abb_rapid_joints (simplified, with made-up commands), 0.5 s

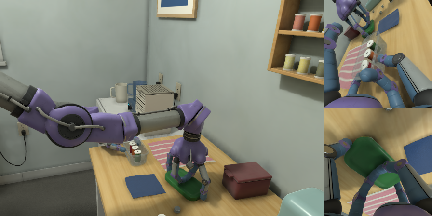R joints 43 19 44 52 -108 -62, 691 -465 25, 1 7 -100, 12 99 7, 159, tips 0 -94 180, 7 0 167, 0 84 182, -7 0 167. L joints 38 -12 28 91 -82 8, 656 -151 37, 6 -95 -31, -100 -8 4, 71, tips 0 11 178, 115 0 177, 0 -79 181, 26 0 113. Camera 71 -906 576, 69 64 -34, 69 -72 6
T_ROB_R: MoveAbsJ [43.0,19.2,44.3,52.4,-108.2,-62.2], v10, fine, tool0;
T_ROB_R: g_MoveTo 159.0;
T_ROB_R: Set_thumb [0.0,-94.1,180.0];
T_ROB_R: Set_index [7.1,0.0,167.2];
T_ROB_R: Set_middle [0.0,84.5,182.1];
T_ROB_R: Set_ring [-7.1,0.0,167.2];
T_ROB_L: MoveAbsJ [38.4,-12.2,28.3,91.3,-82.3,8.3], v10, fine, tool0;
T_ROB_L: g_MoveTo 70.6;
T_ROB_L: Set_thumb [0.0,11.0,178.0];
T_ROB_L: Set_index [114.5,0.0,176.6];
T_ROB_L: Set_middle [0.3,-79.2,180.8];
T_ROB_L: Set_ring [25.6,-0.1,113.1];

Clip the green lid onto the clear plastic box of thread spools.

T_ROB_R: MoveAbsJ [41.1,16.1,57.3,58.2,-123.0,-44.1], v200, fine, tool0;
T_ROB_R: g_MoveTo 143.5;
T_ROB_R: Set_thumb [0.0,-90.6,180.8];
T_ROB_R: Set_index [-4.2,0.0,159.1];
T_ROB_R: Set_middle [0.0,78.4,182.5];
T_ROB_R: Set_ring [4.2,0.0,159.1];
T_ROB_L: MoveAbsJ [39.0,-12.1,27.1,91.6,-82.0,7.4], v10, fine, tool0;
T_ROB_L: g_MoveTo 55.6;
T_ROB_L: Set_thumb [0.0,-1.0,170.9];
T_ROB_L: Set_index [114.9,0.0,176.8];
T_ROB_L: Set_middle [0.7,-60.6,180.1];
T_ROB_L: Set_ring [25.6,-0.1,112.9];
